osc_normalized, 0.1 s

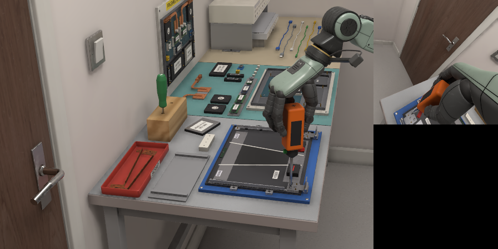R 493 55 175, 0 1 -100, 99 11 0, 35, tips 24 28 149, 31 82 150, 9 81 150, -13 51 67. Base. Camera 883 1237 753, -11 -90 -42, -99 14 -5

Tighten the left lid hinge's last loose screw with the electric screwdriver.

[0.001, 0.001, -0.008, 0.000, 0.000, 0.000, 0.65, 0.009, 0.000, 0.000, 0.000, 0.000, 0.000, 0.000, 0.000, 0.000, 0.000, 0.000, 0.000, 0.000, 0.000, 0.000]
